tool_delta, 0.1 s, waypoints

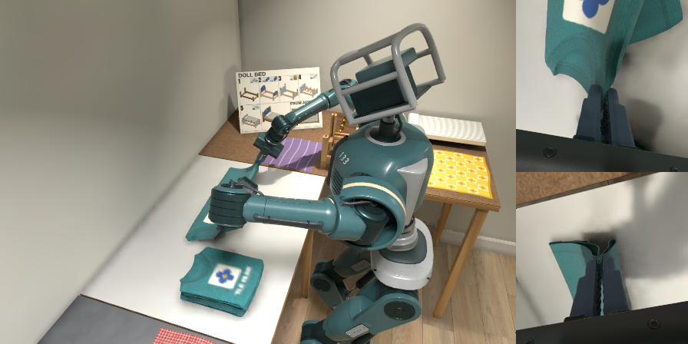R -22 879 1285, -43 89 15, 84 46 -29, 5. L -147 881 902, -43 89 14, 85 46 -27, 5. Base. Camera 1732, -2 59 81, 100 3 0

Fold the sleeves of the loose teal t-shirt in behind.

R502538511506500499502 L499541508505499500502 B500500500
